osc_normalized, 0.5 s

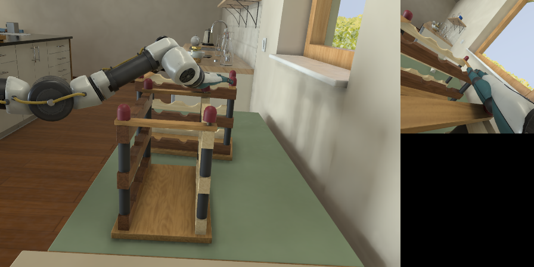R 828 -212 228, 40 22 -89, 77 45 46, 30, tips 56 103 75, 27 144 97, 4 153 102, -18 145 98, -40 122 85. Base. Camera 305 -1040 455, 50 81 -32, 86 -50 7

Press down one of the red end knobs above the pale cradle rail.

[-0.010, 0.029, 0.001, 0.000, 0.000, 0.000, 0.38, 0.000, 0.000, 0.000, 0.000, 0.000, 0.000, 0.000, 0.000, 0.000, 0.000, 0.000, 0.000, 0.000, 0.000, 0.000, 0.000, 0.000, 0.000]
